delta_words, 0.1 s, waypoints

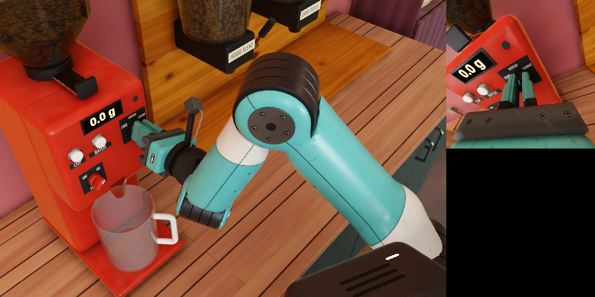R -156 574 636, -73 0 68, 63 37 68, 10. Camera 1863, 0 70 72, 100 0 0

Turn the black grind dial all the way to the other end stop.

R right 1 up 1 tipnear 24 tipleft 23 close 10
